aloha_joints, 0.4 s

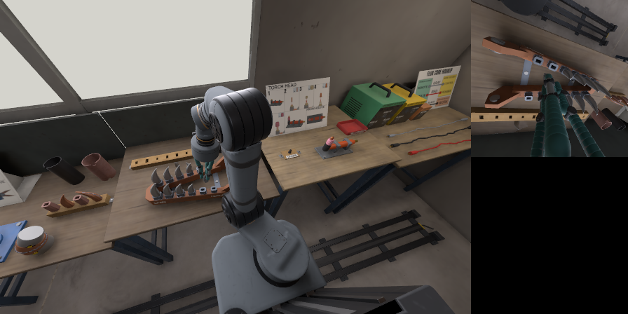R joints -28 16 -1 129 -5 60 109, 420 171 155, -2 15 -99, -87 49 10, 17. Torso joints 699. Base. Camera 14 148 729, 63 -17 -76, -27 -96 0
[-0.494, 0.275, -0.018, 2.258, -0.082, 1.051, 1.904, 0.13, 0.699, 0.000, 0.000, 0.000]

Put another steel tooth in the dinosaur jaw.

[-0.577, 0.315, 0.009, 2.359, 0.021, 0.893, 2.052, 0.00, 0.699, 0.000, 0.000, 0.000]
